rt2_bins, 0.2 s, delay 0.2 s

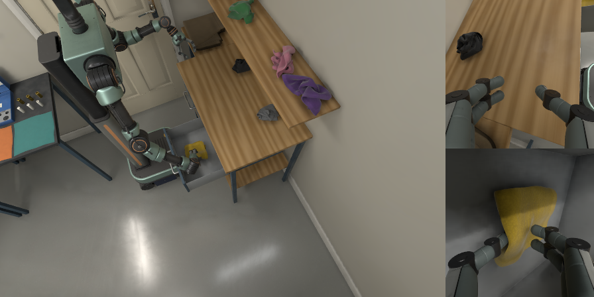R 320 -385 673, 17 59 -79, -6 81 59, 31, tips 0 -25 146, 12 24 147, -12 23 147. L 522 222 922, 38 -55 -74, -92 -19 -33, 44, tips 0 31 145, 12 -30 147, -12 -30 146. Base. Camera 321 -1107 2148, 11 43 -90, 93 -36 -6

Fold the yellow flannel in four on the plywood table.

0 129 121 138 110 129 126 193 128 128 128 128 128 128 128 128 128 128 128 128 128 128 128 165 128 128 128 128 128 128 128 128 128 128 128 128
